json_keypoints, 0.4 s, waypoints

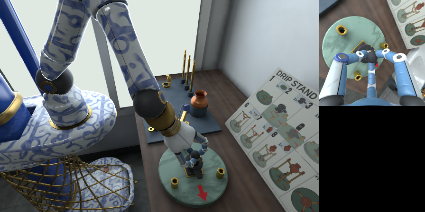R 477 -287 107, 52 -6 -85, 32 -91 26, 23, tips 0 -20 145, 17 9 145, -17 9 145. Base. Camera 311 -586 574, 14 75 -64, 98 -19 -1
{"arm": {"points": [415.2, -280.0, 208.9, 470.5, -268.0, 101.0, 484.2, -306.9, 112.1], "thumb": [0.0, -19.9, 144.8], "index": [16.8, 8.8, 144.7], "middle": [-16.9, 9.1, 144.6]}, "base": [0.0, 0.0, 0.000]}

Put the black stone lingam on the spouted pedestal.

{"arm": {"points": [415.2, -280.0, 209.1, 469.0, -263.9, 99.9, 485.6, -311.0, 113.4], "thumb": [0.0, -26.0, 145.3], "index": [21.8, 12.0, 145.4], "middle": [-21.8, 12.2, 145.3]}}
